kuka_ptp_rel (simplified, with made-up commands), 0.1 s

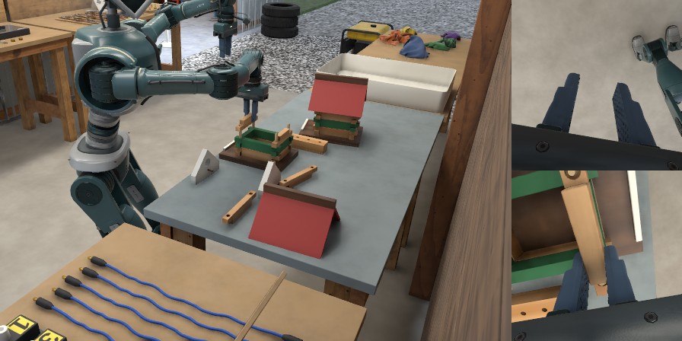R joints 90 1 -91 76 -89 89 15, 457 68 132, 0 -1 -100, -87 50 0, 17. L joints 121 77 -97 110 -75 109 6, 368 376 282, -1 0 -100, -50 -87 0, 35. Torso joints 429. Base. Camera 364 -1481 736, 7 88 -47, 100 -6 4

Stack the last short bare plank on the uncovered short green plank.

R: PTP_REL {A1 -0.53, A2 -0.01, A3 -0.43, A4 -0.04, A5 -0.41, A6 -0.56, A7 -0.01}
R: GRIP(0.0)
